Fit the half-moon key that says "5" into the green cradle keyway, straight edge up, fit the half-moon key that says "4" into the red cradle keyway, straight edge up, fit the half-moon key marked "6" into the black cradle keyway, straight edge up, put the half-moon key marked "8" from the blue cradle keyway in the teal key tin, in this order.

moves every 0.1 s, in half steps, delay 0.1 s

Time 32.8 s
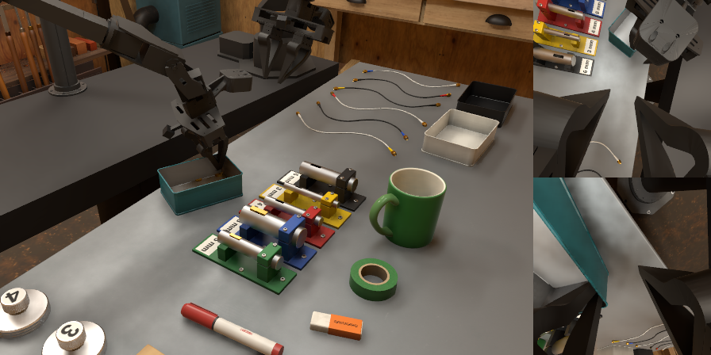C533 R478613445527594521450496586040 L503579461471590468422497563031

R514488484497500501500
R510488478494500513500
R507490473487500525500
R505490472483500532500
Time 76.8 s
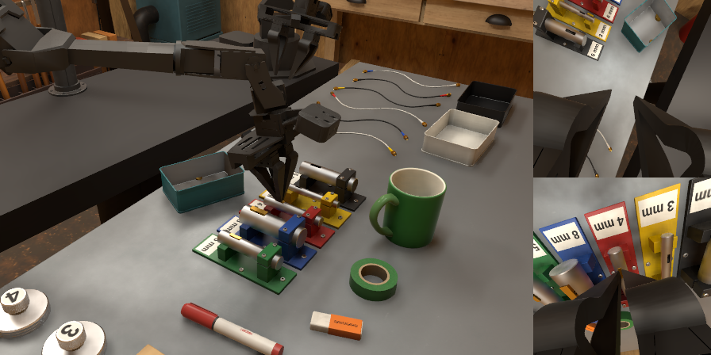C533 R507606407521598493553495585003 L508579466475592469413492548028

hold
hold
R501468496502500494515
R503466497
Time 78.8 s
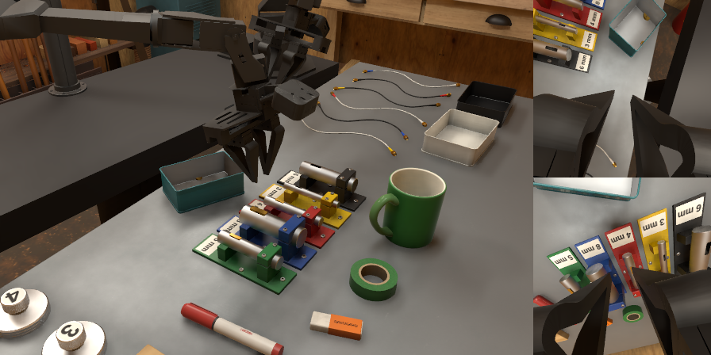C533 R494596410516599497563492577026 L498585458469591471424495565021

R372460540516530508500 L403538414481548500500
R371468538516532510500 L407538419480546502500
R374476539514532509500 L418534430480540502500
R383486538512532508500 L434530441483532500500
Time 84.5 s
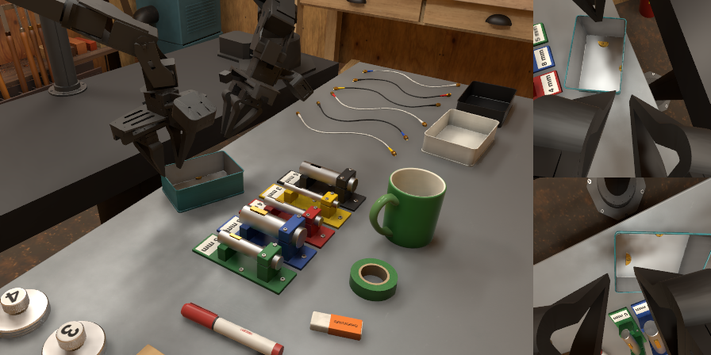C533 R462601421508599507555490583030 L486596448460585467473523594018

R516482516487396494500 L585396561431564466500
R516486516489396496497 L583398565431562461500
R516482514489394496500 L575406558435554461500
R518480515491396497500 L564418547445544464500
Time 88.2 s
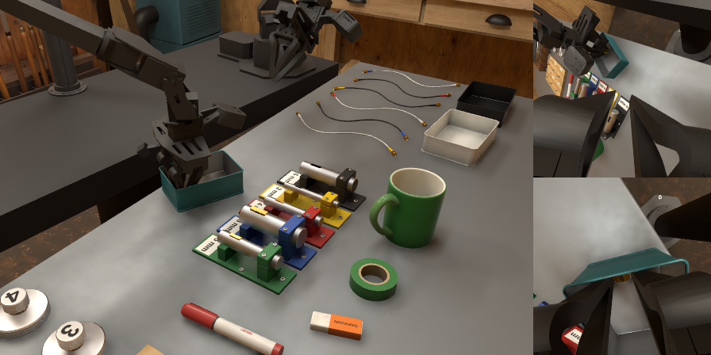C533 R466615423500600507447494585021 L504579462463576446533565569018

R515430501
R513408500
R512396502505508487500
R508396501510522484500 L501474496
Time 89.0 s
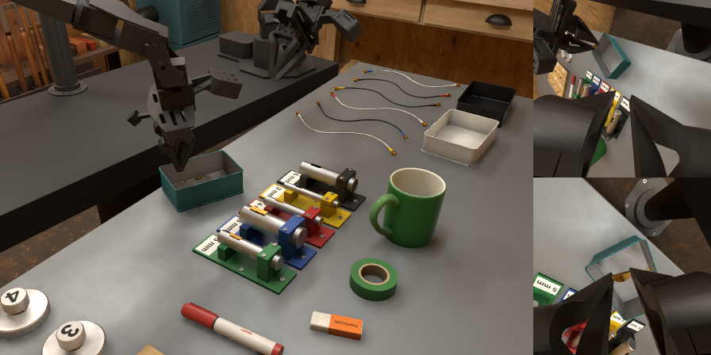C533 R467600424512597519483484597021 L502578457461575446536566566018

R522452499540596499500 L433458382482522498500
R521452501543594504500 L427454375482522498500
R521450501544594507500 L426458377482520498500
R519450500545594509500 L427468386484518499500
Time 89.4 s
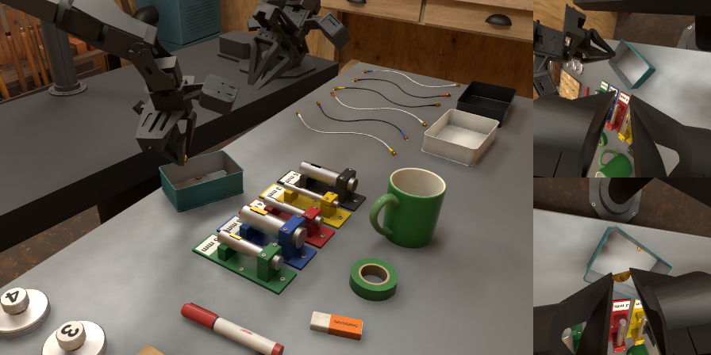C533 R469597424519594530530466589021 L493575441457572446543569558018

R520452498547592512500 L431490406485514499500
R520452496548592514500 L436510427487510500500
R520452496549590517500 L446518448
R520452496549590519500 L456516462
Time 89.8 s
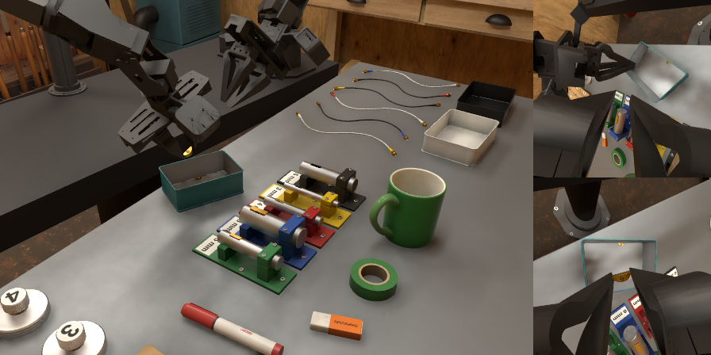C533 R471594424527587541573454551021 L483579429454570446547571552018

R520452496550588521500 L469502472
R520452496552586522500 L479490480
R519452494553586525500 L488480485
R520452492553584525500
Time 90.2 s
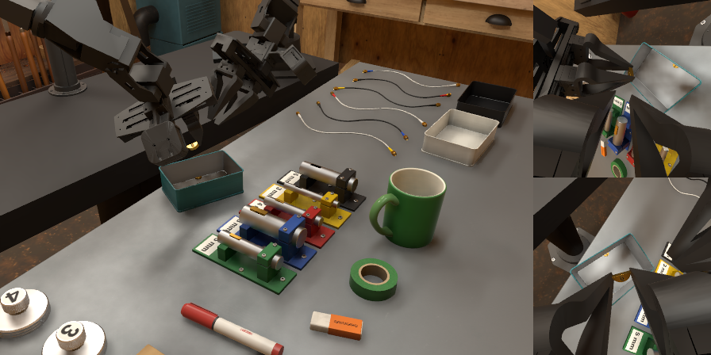C533 R473591424535580549592462497021 L480583427454570446547571552018

R520452492554582527500
R519452494556582528500
R519454494556580528500
R518454491554576527500
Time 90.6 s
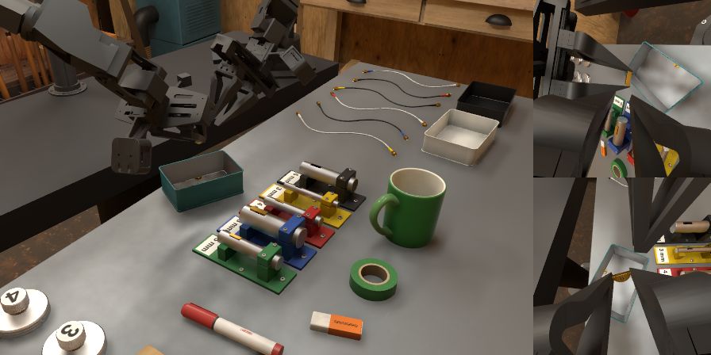C533 R475588424544573553584489447021 L480583426454570446547571552018

R515456493547562523500
R511458491537548515500
R509464492523530506500
hold
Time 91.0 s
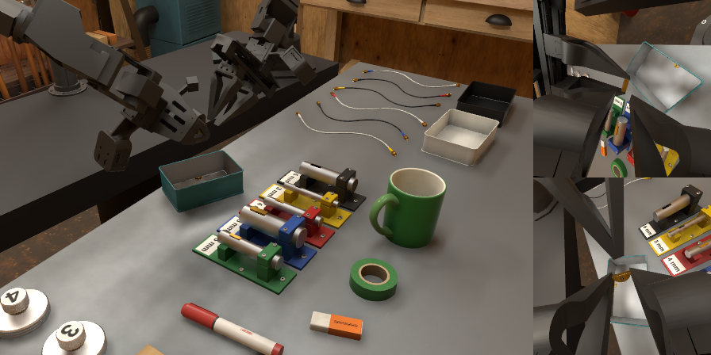C533 R477586424550567555565513425021 L480583426454570446547571552018

hold
R504470495
L491476490
L486486493494500494500
L479496493493498489500
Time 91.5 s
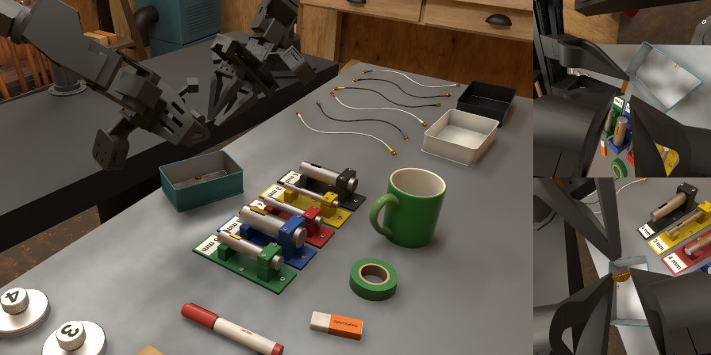C533 R477586424550567555563515424021 L480583426454570446547571552018

L474496489493496489500
L472494488494498494500
L479492488
L486488487
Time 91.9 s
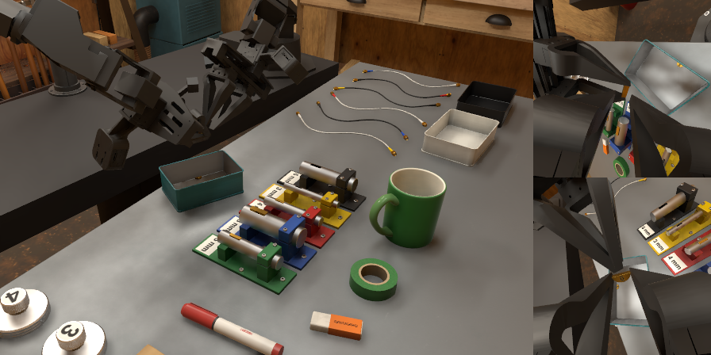C533 R477586424550567555563515424021 L477585425458572444550569552018

L492482487494500500500
L492476487
hold
hold
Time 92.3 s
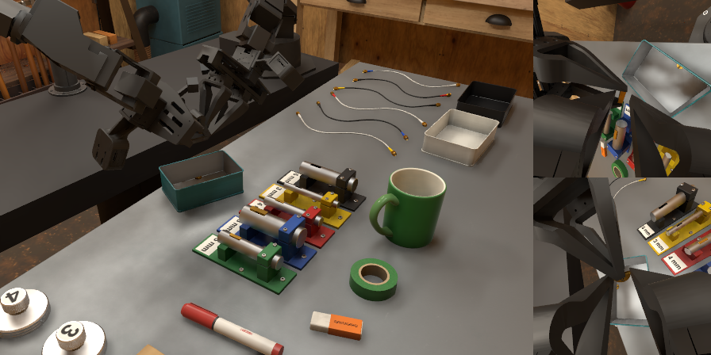C533 R477586424550567555563515424021 L477587425459572445550569552018

hold
L491480495
L492486497495502502500
L497488497
L503488497497500503500
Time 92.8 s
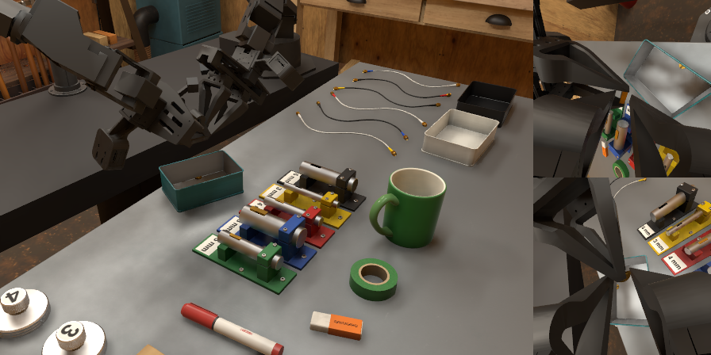C533 R477586424550567555563515424021 L476587425458571444550570551018

L508488496497498501500
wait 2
L508486494496498501482
hold
L508486496
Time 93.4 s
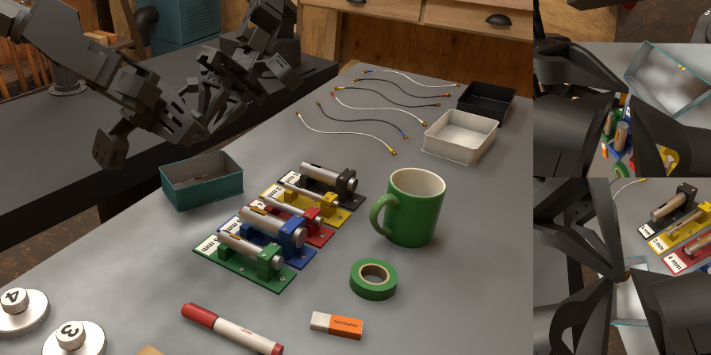C533 R477586423550567555563515424021 L476587424458571444550570551005

hold
hold
hold
hold
hold
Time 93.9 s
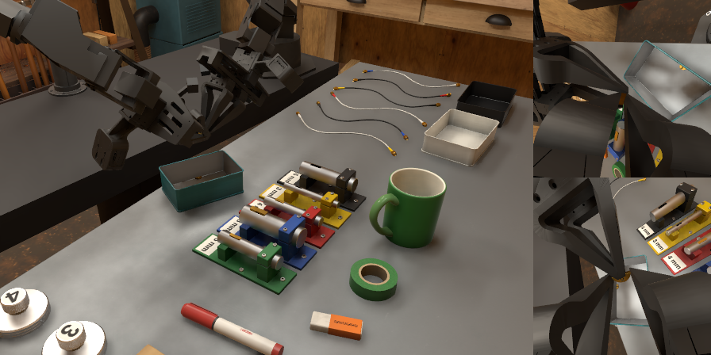C533 R477586423550567555563515424021 L476587424458571444549570551005

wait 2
R505470498502502494513
L506484496497498501500
hold
R504470495 L506480496
R499464489 L508466496494498500500
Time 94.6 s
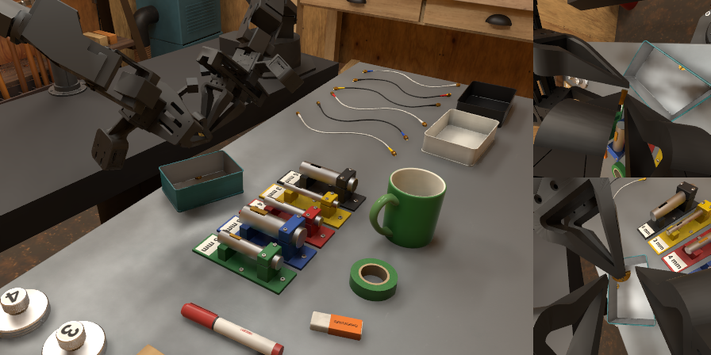C533 R477586424550567555563515424034 L476587425458571444549570552005

R491454482500502494500 L511452498
R476444466498502495500 L525440496492498497500
R460438450496502499500 L546434495496498494500
R443442432490506503500 L580446494503496484500
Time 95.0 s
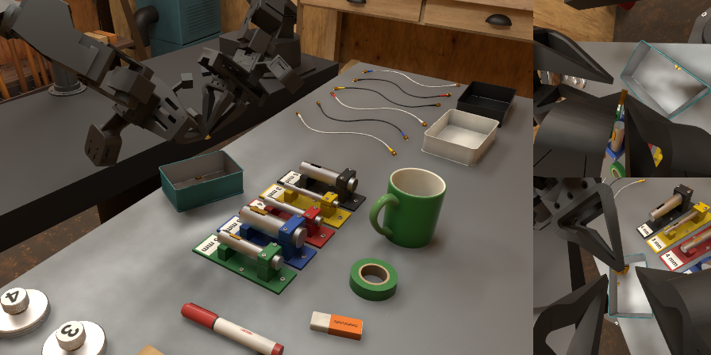C533 R474582420550567555563515424034 L478588426459574446551568553005

R429452418486508510500 L612464494513494475500
R417464410481510512500 L634476498521492465500
R412474406478510516500 L644490501527490459500
R409478403475512517500 L642498506530486455500
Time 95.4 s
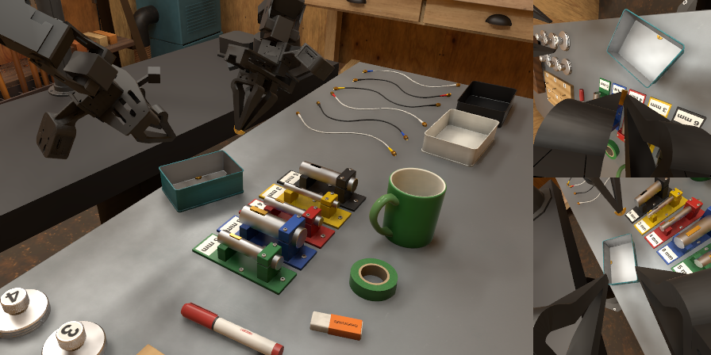C533 R461578407546576546559514420034 L496587426473585456559551563005

R411482404475512517500 L635502508531484452500
R421482416478510514500 L616512508532482450500
R436482434482508511500 L594522505532482450500
R457484458487506506500 L569526503526484456500
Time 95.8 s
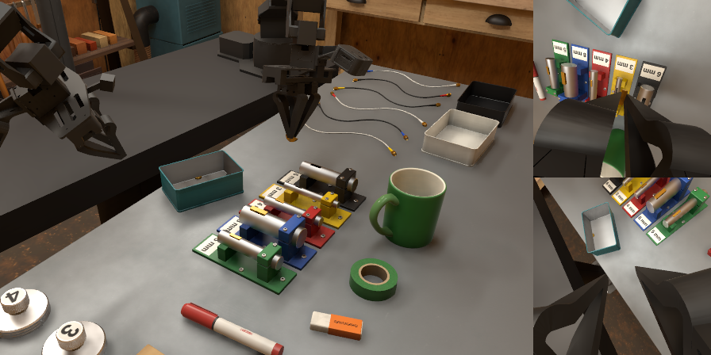C533 R449578393539585534553510416034 L515593429501597474562520576005

R476484479493504502500 L547524499518488466500
L522516497510494478500
L508508496504496489500
L500496494
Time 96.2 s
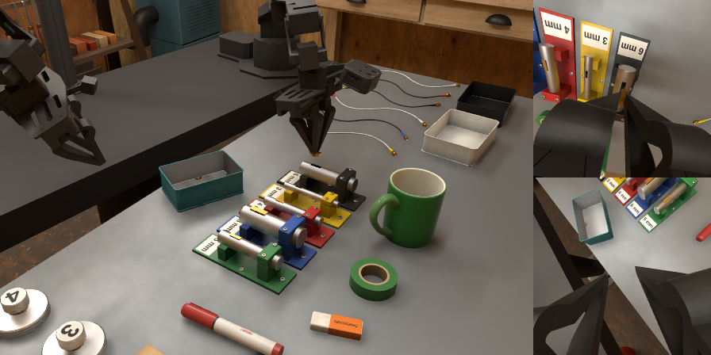C533 R446578391537587532552509415034 L521600431516598486559502580005

hold
L495480490494500498500
L495476490
L495478490
L495486490
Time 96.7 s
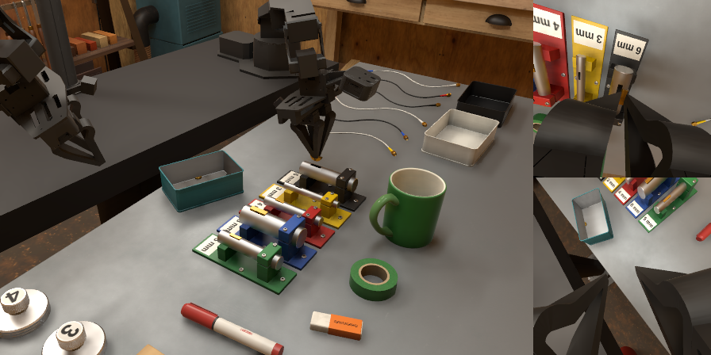C533 R446578391537587532552509415034 L522601431517598487559501581005

L498496489
L497500490
L496502492
L495494490
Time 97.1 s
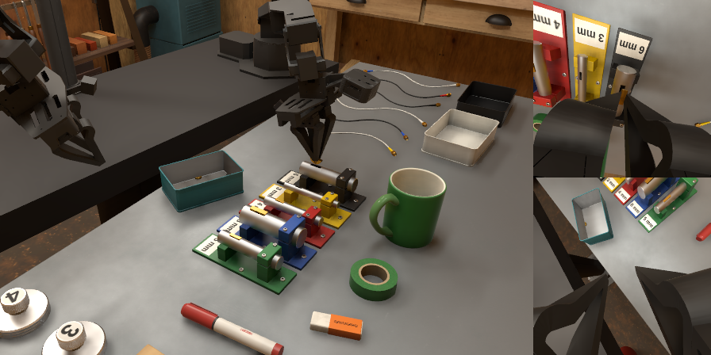C533 R446578391537587532552509415034 L522603430517597486559502581005

L494486485
L495484484
L495484484494502500500
L493484489
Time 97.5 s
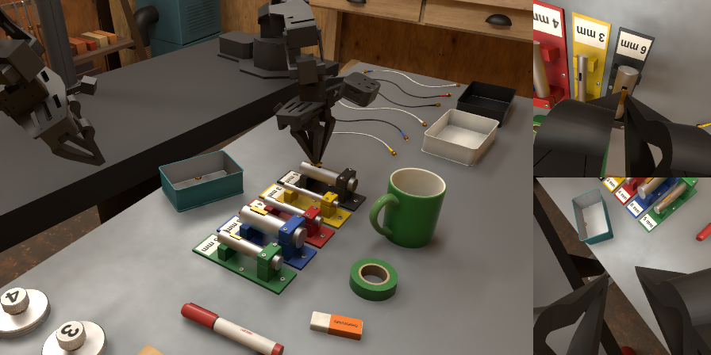C533 R446578391537587532552509415034 L522604429517598487559501581005

L491478495493502502500
L491476497
hold
hold
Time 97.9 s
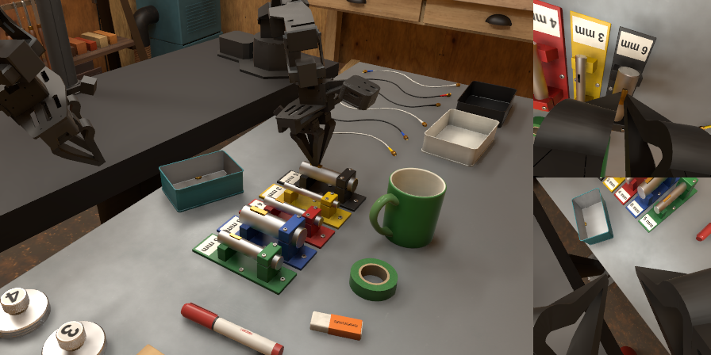C533 R445578391537587532552509415034 L522604429517598486559501581005

L493468496494502500515
L494466492
L494464492
L495460490492502499500
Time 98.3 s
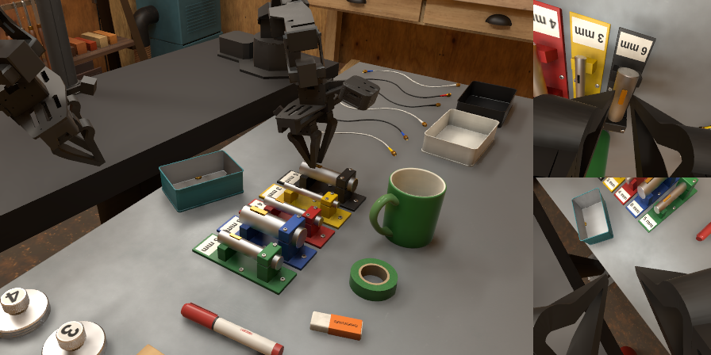C533 R445578391537587532552509415034 L522605430517598487559501581020

L494440485489502501500
L495422484487502500500
L495410484
L497408484
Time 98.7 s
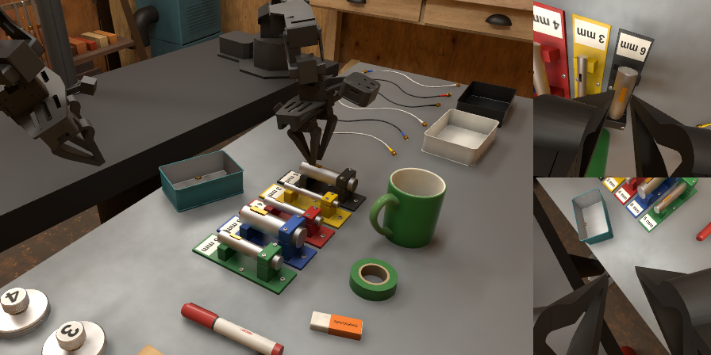C533 R445578391537587532552509415034 L522602429517598487559501581020

L496418486
hold
hold
hold
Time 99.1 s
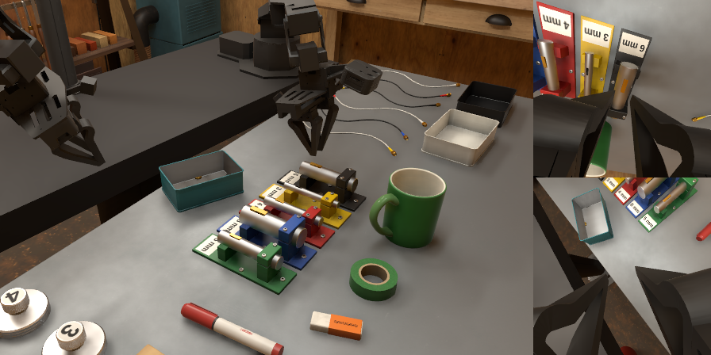C533 R445578391537587532552509415034 L522598429517598487559501581020

R519490500493486496497 L504428493
R539494503485468495493 L511410499491504501509
R567502508475440492500 L508390520495506502500
R586506515469418491497 L501378540497508503517
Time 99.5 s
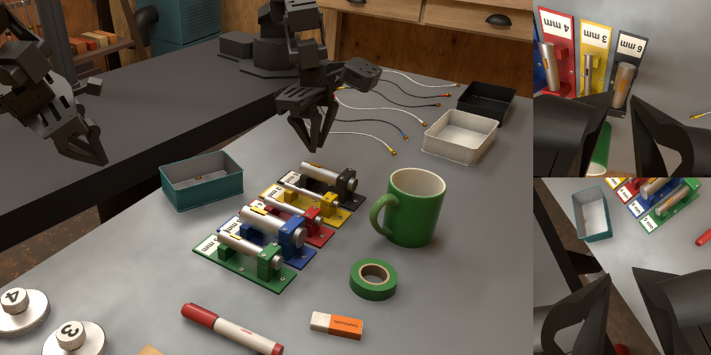C533 R449579391533589532564503423027 L522595431516598488561500579020

R598510517463404490500 L478384569498508506500
R605512515462398487496 L454406592500510506526
R609512514463396485500 L437428609502512507500
R610510512463398485497 L424440616502514507525
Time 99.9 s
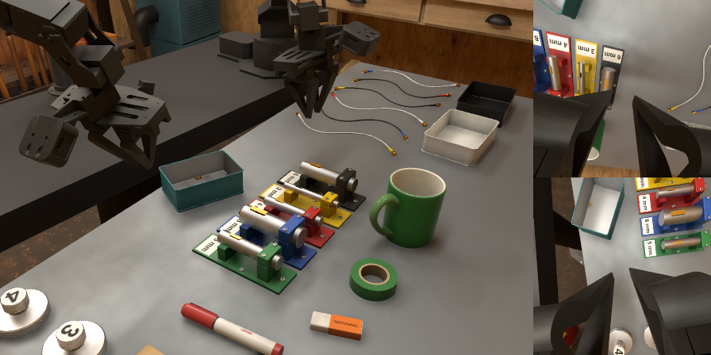C533 R464583393520594529595489470020 L518584443512599492564499577046

R608510512463400485500 L425448614500514506500
R608510512463402485497 L434452606500512506500
R605508513465402486500 L450458582498508506500
R604508512465404484500 L467464554
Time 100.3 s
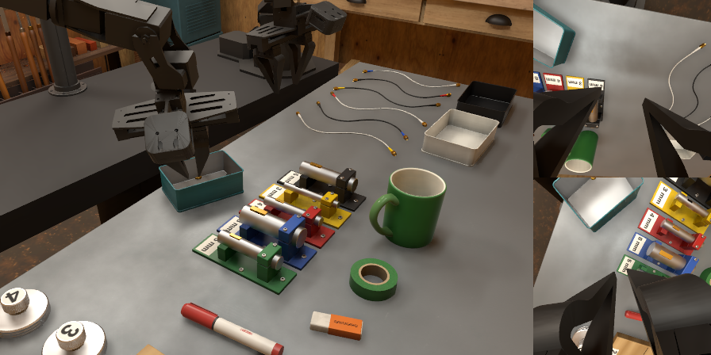C533 R480588395512597519594483528014 L507581460508600495569498572050

R602508512465406486500 L479470529495502502500
R595512512467410486500
R581514509470422490500
R565512508474436491500
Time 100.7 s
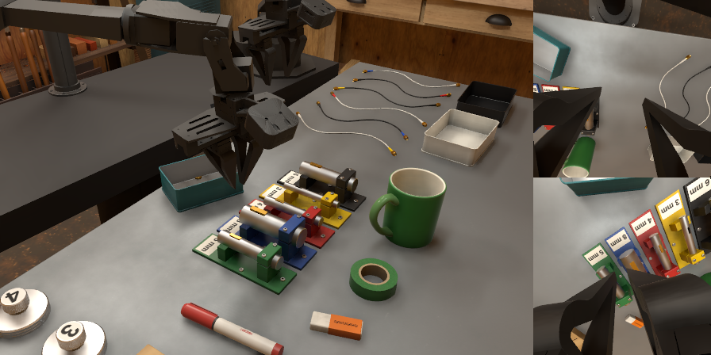C533 R494593396510599507567488574014 L505581464507600496569498572050

R547506506482458492500
R533498503490476492500 L494470500
hold
hold
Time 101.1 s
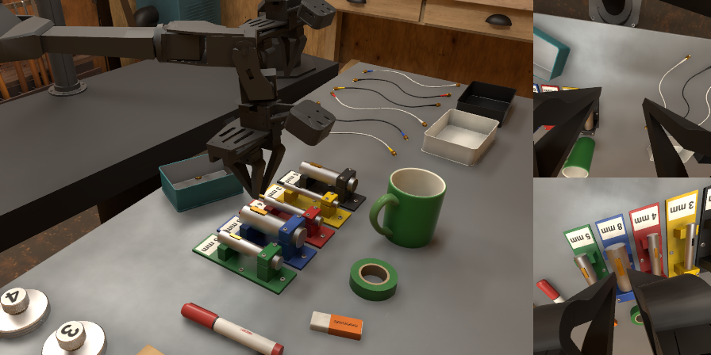C533 R499597396510599502552493585014 L505581464507600496569498572050

hold
hold
R505490498
R503502492499500497500
R501510490
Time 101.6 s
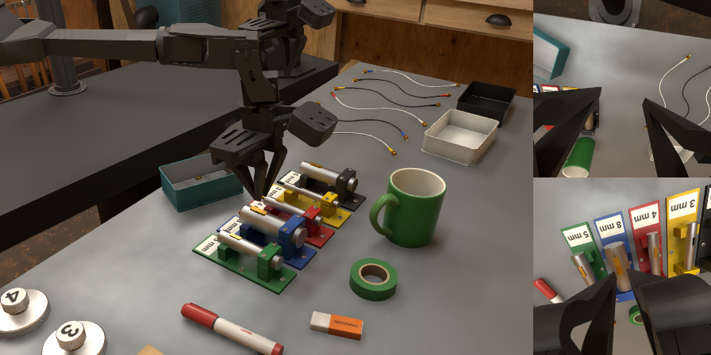C533 R499599396511599502552493585014 L505581464507600496570498572050

R501508490
R502510488
R502506488
R504502489
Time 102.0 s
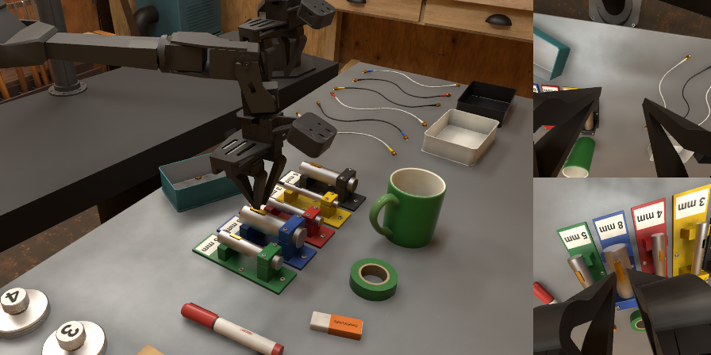C533 R499602396510599501552494585014 L505580464507600496570498572050

R503496491
R503494492
R503492492
hold
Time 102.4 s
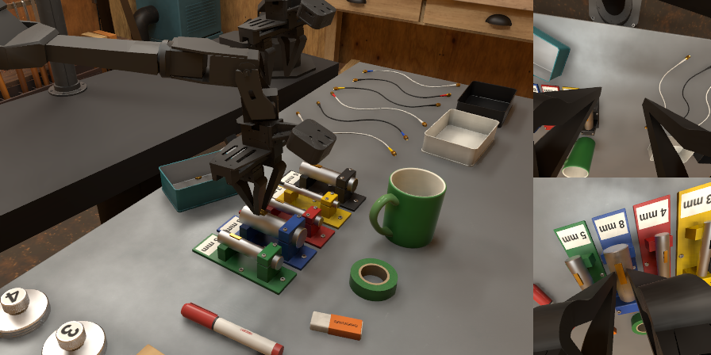C533 R499603395510599501552494585013 L505580464507600496570498572050

R503488492499500496487
hold
hold
hold
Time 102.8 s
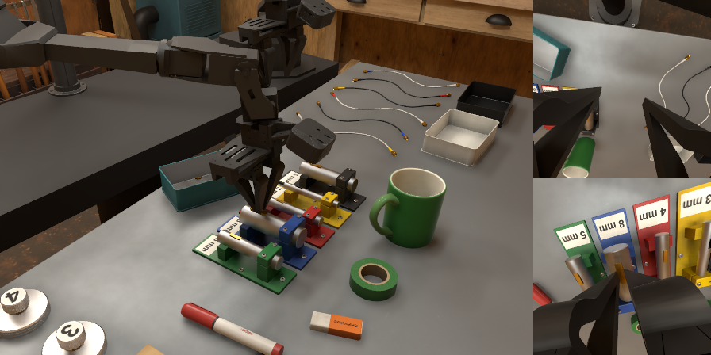C533 R499603395511599501552493585007 L505580464507600496570498572050

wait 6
R506468494498500493500
R508450494499500489500
R508440494
R508432496
R508424503
R505418510
R492418525
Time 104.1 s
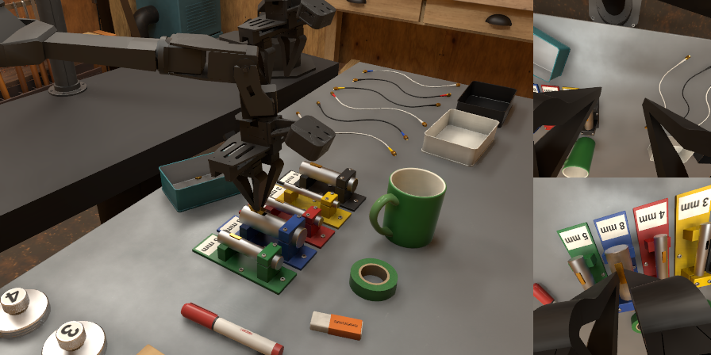C533 R498600396510600501552494585007 L505580464507600496570498572050

R477422543499500489500
R455434569
R442446588500498494500
R433458602
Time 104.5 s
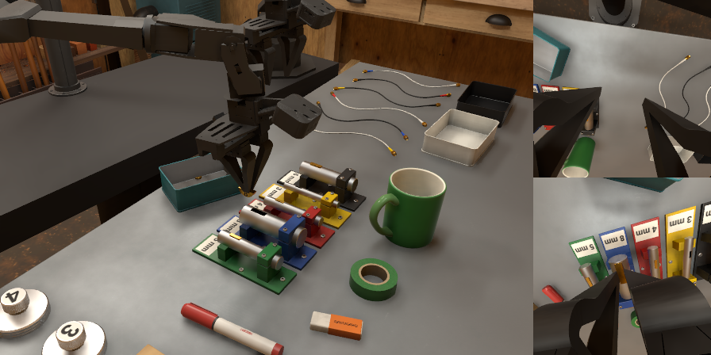C533 R491596405510600501553494585007 L505580464507600496570498572050

R430466605500500494500
R428474604502500494500
R433476597
R445478580
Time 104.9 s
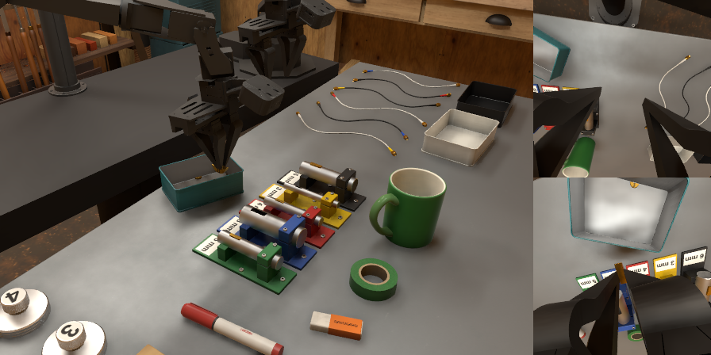C533 R480597419509600501553494585007 L505580464507600496570498572050

R460480562
R473480541
R485478526
hold
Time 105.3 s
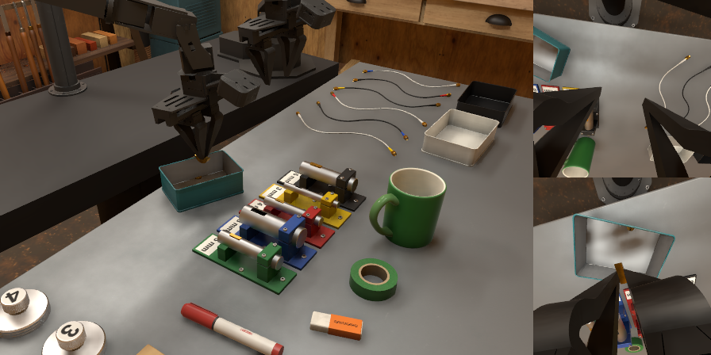C533 R474599427509600501553494585007 L505580464507600496570498572050

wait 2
R504466506
R504470506
R502490505502500494500
R502512505501500496500
